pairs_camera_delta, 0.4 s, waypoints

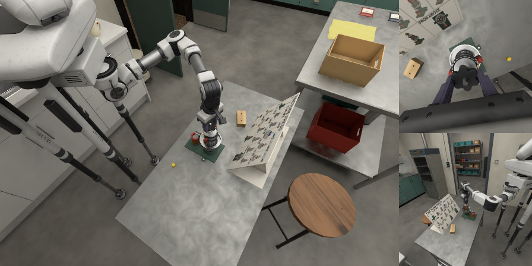R 49 -32 852, 4 54 84, -72 60 -35, 50. Base. Camera 928, -5 -54 -84

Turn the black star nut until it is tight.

position x=+1 y=+1 z=-1 rotation rx=+2.0 ry=+28.0 rz=+43.4 grip=-9 | base forward=+0 left=+0 turn_left=+0.0
